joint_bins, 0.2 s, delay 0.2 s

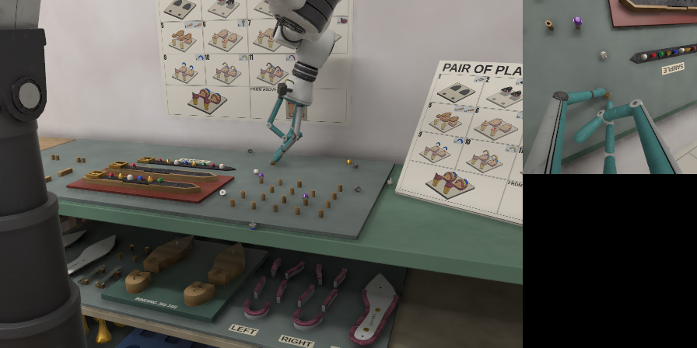R joints 58 23 -64 55 81 -80 -26, 654 -144 36, -13 35 -93, 66 73 19, 39, tips 0 -17 199, -38 -22 123, -15 9 200. Torso joints 510. Base. Camera -457 -575 361, 88 37 -30, 38 -93 -3

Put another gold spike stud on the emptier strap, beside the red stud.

127 128 128 128 128 129 128 57 128 128 128 128 128 128 128 128 128 128 128 128 128
